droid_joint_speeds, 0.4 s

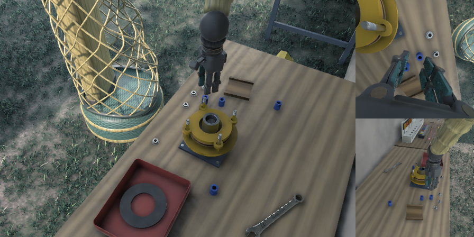R joints 110 -4 -45 108 -99 44 56, 598 -545 112, 0 0 -100, -53 85 0, 36. Torso joints 768. Camera 627 -1288 815, -12 63 -77, 98 18 0

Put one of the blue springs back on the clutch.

[-0.14, 0.00, 0.10, -0.02, 0.19, -0.09, 0.32, 0.68, 0.001]
